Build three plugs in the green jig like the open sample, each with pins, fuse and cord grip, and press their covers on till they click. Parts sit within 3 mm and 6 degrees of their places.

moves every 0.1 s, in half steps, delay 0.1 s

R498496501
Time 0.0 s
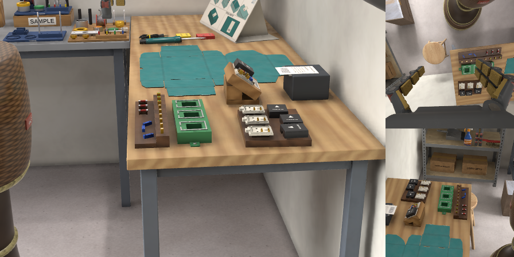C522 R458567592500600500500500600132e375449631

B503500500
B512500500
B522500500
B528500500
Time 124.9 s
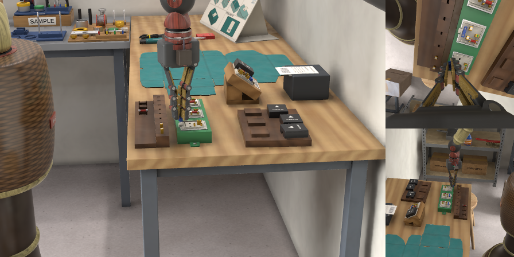C522 R494634622499600500595501532006e437477631

R509498501499528498500
R503498501499512498500
hold
R499496498500500500500
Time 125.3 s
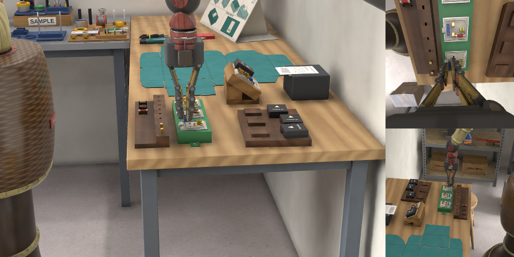C522 R497634623500600500600500509006e438478631

hold
hold
hold
hold
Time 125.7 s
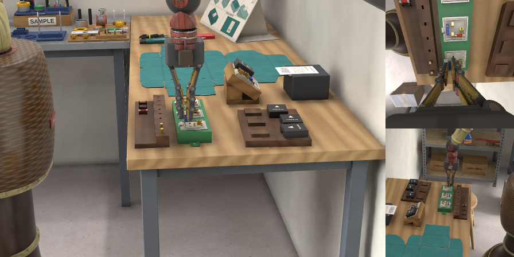C522 R497634623500600500600500508006e438478631

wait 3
R496504508
R494512514
R493512511
R497508503
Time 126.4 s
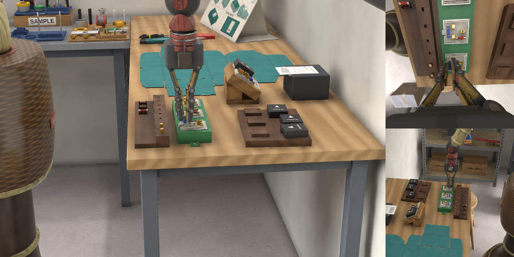C522 R496635624500600500600500509006e439479632

R498508501
R497508499
R497502499
hold
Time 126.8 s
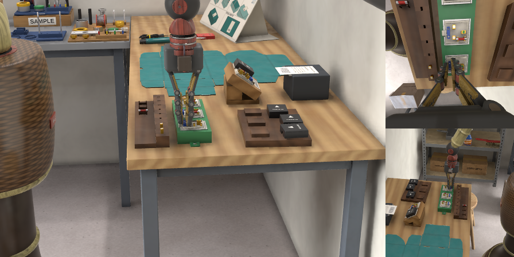C522 R496638625500600500600500509006e440481632

hold
hold
hold
R498498501500500500510
R498498501500500500505
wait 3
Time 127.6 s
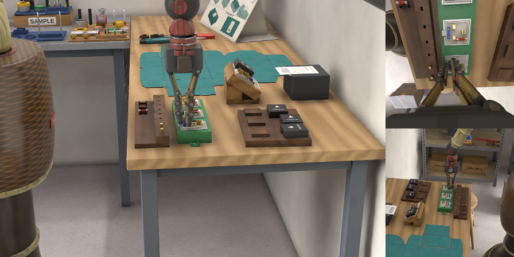C522 R496638625500600500600500509008e440481632

hold
hold
hold
R499486498
R496474501500500500519
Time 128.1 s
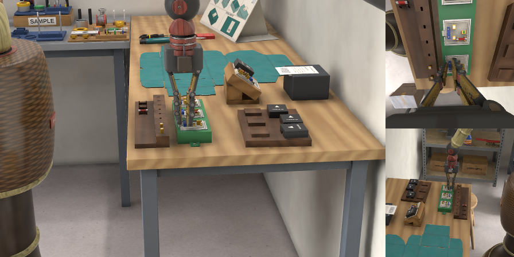C522 R496638625500600500600500509012e440481632

R487468513
R473470528
R457482550
R446496566
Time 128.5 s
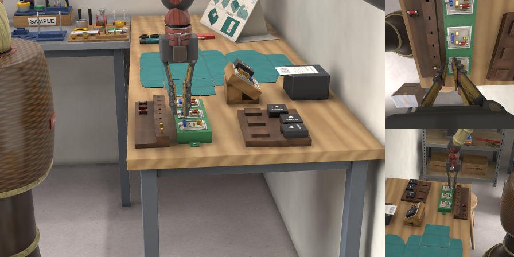C522 R493632629500600500600500509018e436476634

R438504575
R436504575
R437502573
R440502568
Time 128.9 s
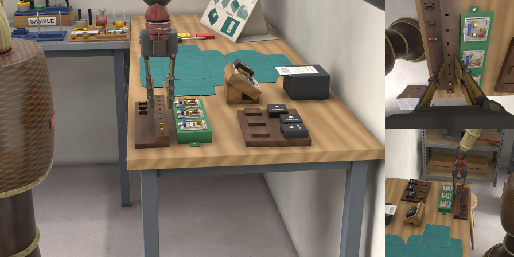C522 R479633645500600499600500509031e430472643

R449504558
R460506544
R472506530
R485502518
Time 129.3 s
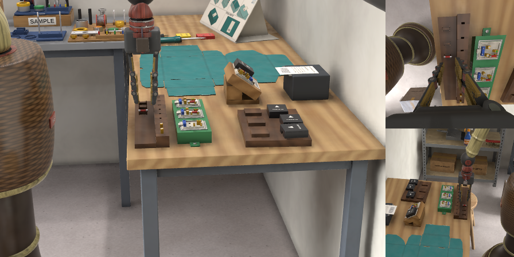C522 R469635656500600499600500509031e426471650

hold
hold
hold
hold
